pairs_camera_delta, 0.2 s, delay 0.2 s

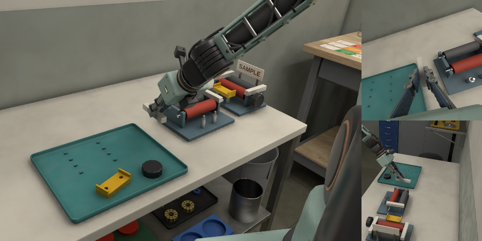R -64 -30 896, -45 34 82, 80 -25 54, 16. Camera 517, 7 -86 -50

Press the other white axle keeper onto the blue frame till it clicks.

position x=+50 y=-41 z=+43 rotation rx=+0.5 ry=-3.8 rz=-2.0 grip=-9
